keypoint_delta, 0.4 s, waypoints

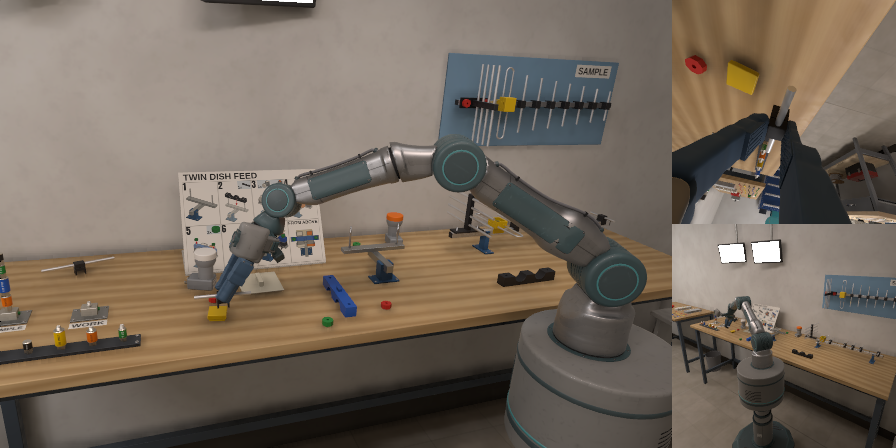R -221 528 1005, -49 86 -17, 32 0 -95, 20. Base. Camera 631, 2 33 94, 100 -5 0

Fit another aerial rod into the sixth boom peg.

R615440578506502494498502512 B500500500
